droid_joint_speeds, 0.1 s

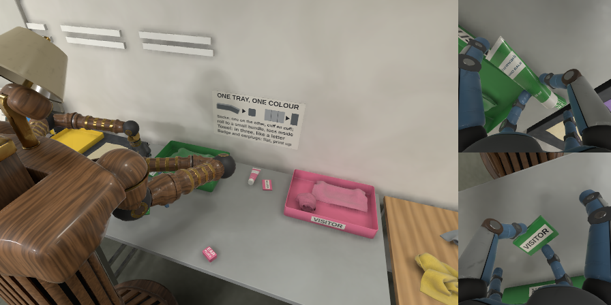R joints 27 74 -105 141 68 -93 87, 343 -7 893, 1 0 -100, 88 48 1, 50, tips 0 -34 179, 115 0 177, 0 35 179, -127 0 170. L joints 45 85 -101 117 77 -81 69, 608 150 909, 7 0 -100, -99 9 -7, 32, tips 0 26 179, 115 0 177, 0 -26 178, -117 0 177. Torso joints 322. Base. Camera -354 -724 1908, 76 27 -60, 33 -94 -1

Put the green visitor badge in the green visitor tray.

[0.10, 0.15, 0.04, -0.05, 0.11, 0.10, -0.66, 0.82, 0.000, 0.000, 0.000, 0.000, 0.000, 0.000, 0.000, 0.000, 0.000, 0.000, 0.000, 0.000, -0.19, 0.09, 0.00, -0.32, 0.13, 0.10, -0.13, 0.91, 0.000, 0.000, 0.000, 0.000, 0.000, 0.000, 0.000, 0.000, 0.000, 0.000, 0.000, 0.000, -0.006, 0.000, 0.000, 0.00]
